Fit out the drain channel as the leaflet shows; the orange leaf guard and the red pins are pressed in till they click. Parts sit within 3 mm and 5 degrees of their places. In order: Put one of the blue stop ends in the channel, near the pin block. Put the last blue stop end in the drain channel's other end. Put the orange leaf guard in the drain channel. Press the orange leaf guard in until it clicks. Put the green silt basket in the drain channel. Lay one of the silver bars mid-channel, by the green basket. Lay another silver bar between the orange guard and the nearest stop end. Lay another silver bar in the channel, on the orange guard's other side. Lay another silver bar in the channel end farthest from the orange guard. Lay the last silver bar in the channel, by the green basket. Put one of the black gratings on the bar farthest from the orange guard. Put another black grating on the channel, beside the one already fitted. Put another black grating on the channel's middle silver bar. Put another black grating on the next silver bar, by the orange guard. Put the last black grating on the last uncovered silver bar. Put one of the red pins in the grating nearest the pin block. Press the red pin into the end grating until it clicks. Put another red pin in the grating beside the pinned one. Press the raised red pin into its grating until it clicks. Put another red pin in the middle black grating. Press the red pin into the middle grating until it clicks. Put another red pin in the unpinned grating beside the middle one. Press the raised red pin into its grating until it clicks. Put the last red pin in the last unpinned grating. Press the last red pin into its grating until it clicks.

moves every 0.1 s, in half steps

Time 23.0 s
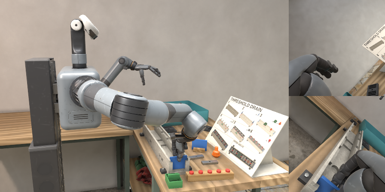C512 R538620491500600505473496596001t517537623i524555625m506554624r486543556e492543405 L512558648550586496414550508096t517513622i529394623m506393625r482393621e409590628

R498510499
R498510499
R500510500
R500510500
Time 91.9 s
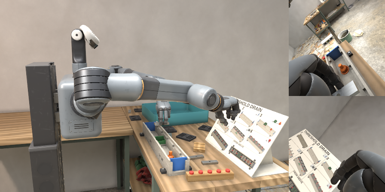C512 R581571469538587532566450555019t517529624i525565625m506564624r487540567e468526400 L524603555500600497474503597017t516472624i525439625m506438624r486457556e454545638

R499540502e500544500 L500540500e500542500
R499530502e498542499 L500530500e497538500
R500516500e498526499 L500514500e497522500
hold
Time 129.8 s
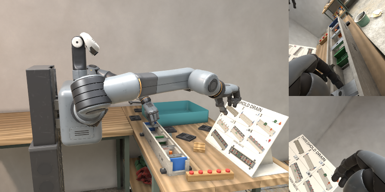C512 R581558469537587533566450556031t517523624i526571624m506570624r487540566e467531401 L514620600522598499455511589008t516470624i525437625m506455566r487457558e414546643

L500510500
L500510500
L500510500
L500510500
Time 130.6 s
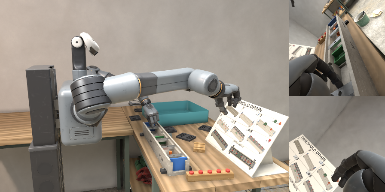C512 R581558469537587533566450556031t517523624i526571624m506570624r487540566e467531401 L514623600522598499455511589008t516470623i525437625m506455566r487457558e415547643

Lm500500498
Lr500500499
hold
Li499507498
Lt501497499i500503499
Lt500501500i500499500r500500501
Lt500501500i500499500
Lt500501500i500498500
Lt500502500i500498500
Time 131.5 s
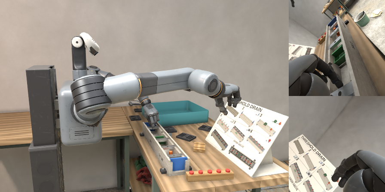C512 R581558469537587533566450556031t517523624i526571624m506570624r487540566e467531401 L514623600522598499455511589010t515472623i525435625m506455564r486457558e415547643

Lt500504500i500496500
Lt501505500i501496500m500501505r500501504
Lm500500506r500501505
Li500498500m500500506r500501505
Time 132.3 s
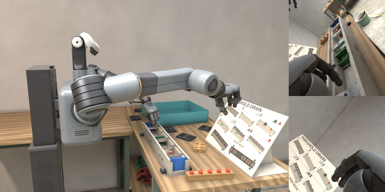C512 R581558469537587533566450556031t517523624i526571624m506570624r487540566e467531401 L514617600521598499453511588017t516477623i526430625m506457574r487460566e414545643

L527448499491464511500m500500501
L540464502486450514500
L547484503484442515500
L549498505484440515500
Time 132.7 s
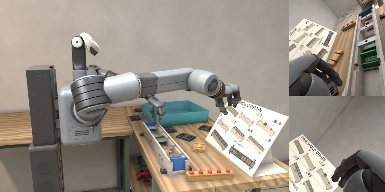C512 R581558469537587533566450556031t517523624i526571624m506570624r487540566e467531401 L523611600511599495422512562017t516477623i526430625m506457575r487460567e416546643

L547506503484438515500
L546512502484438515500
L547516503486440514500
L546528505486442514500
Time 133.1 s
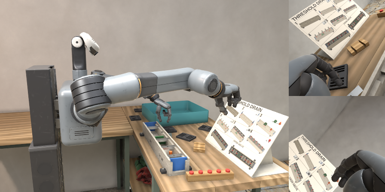C512 R581558469537587533566450556031t517523624i526571624m506570624r487540566e467531401 L533614601504599486402506520017t516477623i526430625m506457575r487460567e423554645

L543538502486444514500
L534552503490454512500
L526564504492466509500
L514560502496480505500
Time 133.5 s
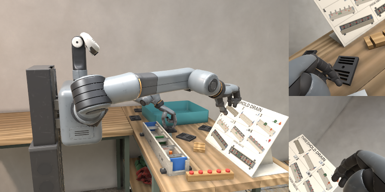C512 R581558469537587533566450556031t517523624i526571624m506570624r487540566e467531401 L540626601500598479401498489017t516477623i526430625m506457575r487460567e431566644

L506544500499492502500
L500526500500498500500
hold
hold
hold
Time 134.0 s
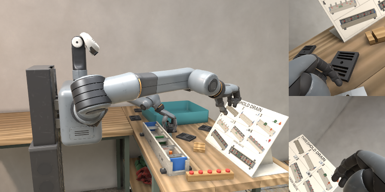C512 R581558469537587533566450556031t517523624i526571624m506570624r487540566e467531401 L540630601501598479401498488017t516477623i526430625m506457575r487460567e432571644

L499504502
L499508502
L500510500500498500500
L500510500
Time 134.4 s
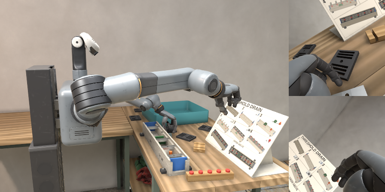C512 R581558469537587533566450556031t517523624i526571624m506570624r487540566e467531401 L540632601501598479401498487017t516477623i526430625m506457575r487460567e432571644

L500512500
L500512500
L500510500
L500510500
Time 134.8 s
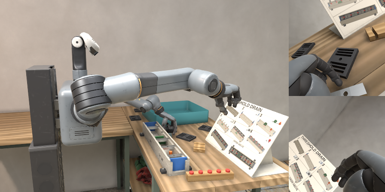C512 R581558469537587533566450556031t517523624i526571624m506570624r487540566e467531401 L540634601501598479401498487017t516477623i526430625m506457575r487460567e433573643

L500510500
L500512500
L500512500
L500510500
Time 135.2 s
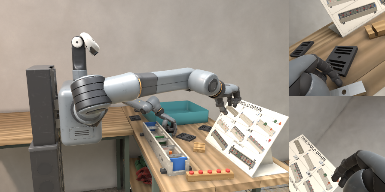C512 R581558469537587533566450556031t517523624i526571624m506570624r487540566e467531401 L540637601501598479401498487018t516477623i526430625m506457575r487460567e433574643

L500500500
hold
L500500500
hold
hold
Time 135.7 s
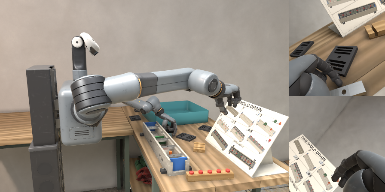C512 R581558469537587533566450556031t517523624i526571624m506570624r487540566e467531401 L540636601501598479401498487018t516477623i526430625m506457575r487460567e433574643

Lt501500500
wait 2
L500502500t500499500i500501500
L500504500t500495500i500505500
hold
Li500505500
Lt500495500i500505500
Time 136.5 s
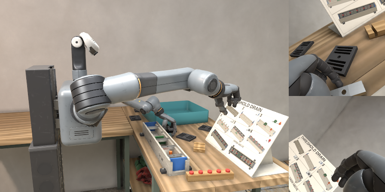C512 R581558469537587533566450556031t517523624i526571624m506570624r487540566e467531401 L540636601501598479401498487013t517475624i525435625m506457575r487460567e433574643

Lt500495500i500505500
Lt500494500i500506500
Lt500493500i500506500
Lt500494499i500504499
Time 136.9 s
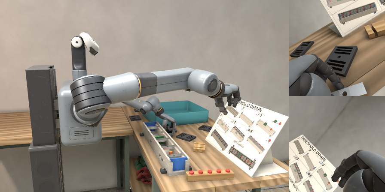C512 R581558469537587533566450556031t517523624i526571624m506570624r487540566e467531401 L540636601501598479401498487010t517474625i525440626m506457575r487460567e433574643

Lt501489497i500507497m500500498r500500498
Lt501484495i499512495m500500497r500500497
L500490500t501484495m500500497
L500468500t502484496i499514495m500500497r500500497
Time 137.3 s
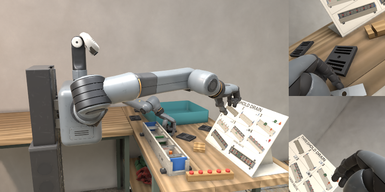C512 R581558469537587533566450556031t517523624i526571624m506570624r487540566e467531401 L540636601500598479401498487007t515472624i525440625m506456572r487460564e433574643

L500430500t503488497i499512496m500500497r500500497
L498398499500504500500t504493499i500507498m500500497r500500497
L488390487500522500500m500500497r500500497
L476402469500544500500t503492498i499509497m500500497
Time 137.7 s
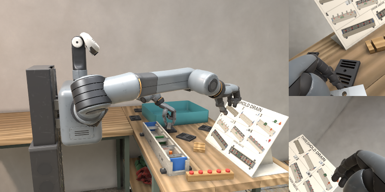C512 R581558469537587533566450556031t517523624i526571624m506570624r487540566e467531401 L539616600500598479400498494008t516472624i525440625m506456568r487460560e431564644

L470428458502560501500t502490498i499510497m500500497r500499498
L469458453500570500500t502488497i499511496m500500497r500499498
L468480452500572500500t502487497i499513495
L468490452499572502500t503486497i499514495m500499498r500499498
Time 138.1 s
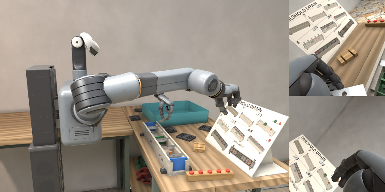C512 R581558469537587533566450556031t517523624i526571624m506570624r487540566e467531401 L532606590490598482409498541008t516472624i525440625m506456565r487459558e432559644

L466498450499574502500t504485496i499514495
L468502452500574500500r500499499
L469518456500566500500r500499499
L474534460499556502500e537526490
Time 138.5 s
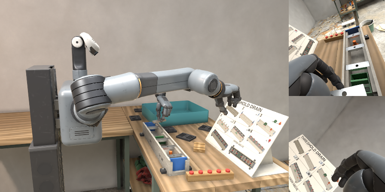C512 R581558469537587533566450556031t517523624i526571624m506570624r487540566e467531401 L525607580483598490443498582008t516472624i525440625m506455564r486458556e440565643

L482542474499536502500t503488497i499512496e530522489
L493540489500518500500t503491498i499509497
L497528497t503493499i499508498r500500501
Li499508497m500500501
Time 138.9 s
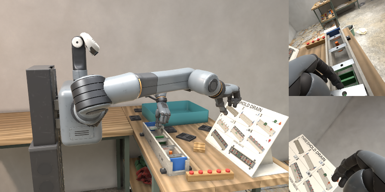C512 R581558469537587533566450556031t517523624i526571624m506570624r487540566e467531401 L522615576481598493458498591009t517472624i525440625m506455564r486457556e444569641

L498502499r500500502
Lm500500502
hold
L501500498500496506500
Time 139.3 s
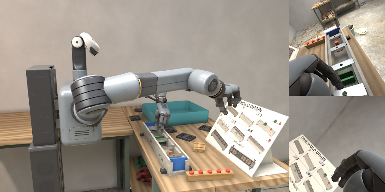C512 R581558469537587533566450556031t517523624i526571624m506570624r487540566e467531401 L522615576481598493458498591009t517473624i525440625m506455565r486457558e444569641

L501502496501494511500
L501506496499494510500
L501508498
L500510500
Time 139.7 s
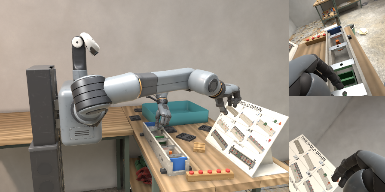C512 R581558469537587533566450556031t517523624i526571624m506570624r487540566e467531401 L522616576475596492455496589009t517473624i525440625m506455566r486457558e446570641

L500510500
L500510500
L500510500
L500510500
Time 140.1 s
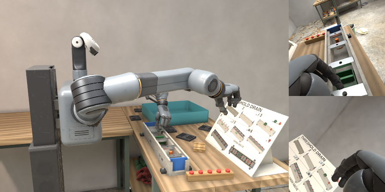C512 R581558469537587533566450556031t517523624i526571624m506570624r487540566e467531401 L522619576475596492455496589009t517473624i525440625m506455566r486457558e446571641

L500508500
L500508500
L500510500
L500510500
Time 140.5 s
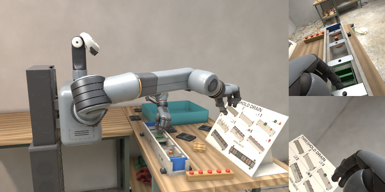C512 R581558469537587533566450556031t517523624i526571624m506570624r487540566e467531401 L522621576475597492455496589009t517473624i525440625m506455566r486457558e446572640

L500510500
L500510500
L498510499
L498508499t501491498i499507498r500501501
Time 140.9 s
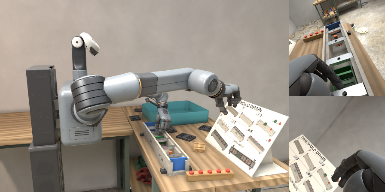C512 R581558469537587533566450556031t517523624i526571624m506570624r487540566e467531401 L522623576475596492455496589009t517473624i525440625m506455566r486457558e446573640

L500508500
L499508502
L500500500t501490498i499508498
L500498500i499509497m500500499r500499499
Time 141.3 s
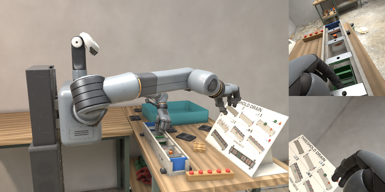C512 R581558469537587533566450556031t517523624i526571624m506570624r487540566e467531401 L522623575475597492455496589009t517473624i525440625m506455566r487458559e446573640

Lt502490498m500500498r500499498
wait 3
Lt502492498i500507498
Lt501497499i500503499
Lt500501500i500499500
Lt500501500i500499500
Lt500502500i500498500
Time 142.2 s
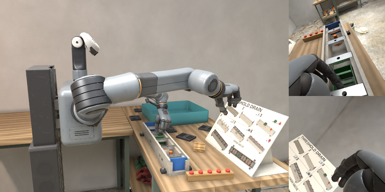C512 R581558469537587533566450556031t517523624i526571624m506570624r487540566e467531401 L522623575475597492455496589012t516475624i525438625m506455564r486457557e446573640

Lt500502500i500498500
Lt500505500i500494500m500500501r500500501
Li501493500m500501505r500501505
Lt500501500m500502507r500502506
Lm500501507r500502507
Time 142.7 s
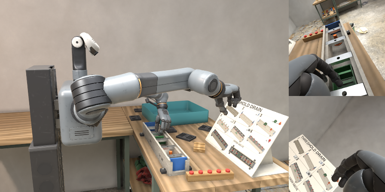C512 R581558469537587533566450556031t517523624i526571624m506570624r487540566e467531401 L522624575475597492455496589018t516479624i525431625m506457568r487459561e446573640

Lm500500506
Lm500499504r500500503
hold
L500488500r500500501
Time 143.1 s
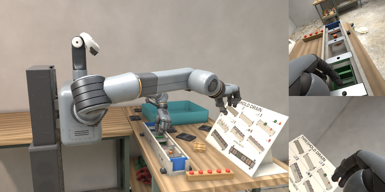C512 R581558469537587533566450556031t517523624i526571624m506570624r487540566e467531401 L522624575475597492455496589018t516478624i526430625m506456574r487459566e446573640

L500472500
L499460502
L499456502
L500462500
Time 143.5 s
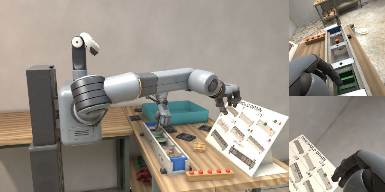C512 R581558469537587533566450556031t517523624i526571624m506570624r487540566e467531401 L522616576475597492455496589018t516478624i526430625m506456574r487460566e446570641

L500472500
L500486500
hold
L500500500
hold
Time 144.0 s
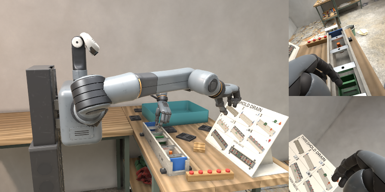C512 R581558469537587533566450556031t517523624i526571624m506570624r487540566e467531401 L522612576475597492455496589018t516478624i526430625m506456574r487460566e446569641

hold
Lt500503501i500495501m500500504
Lt500513501i501484502m500496520
Lt500525500i502476501m500479540
Lt501530497i503471497m500446543
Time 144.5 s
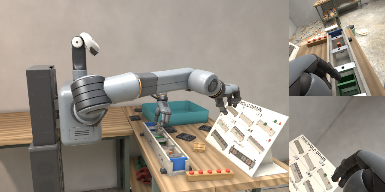C512 R581558469537587533566450556031t517523624i526571624m506570624r487540566e467531401 L522612576475597492455496589051t516495625i527410627m506446607r487460566e446569641

Lt501523496m500447527
Lt500513497i501488497m500460508
Lt500505499m500482500
Lm500492500
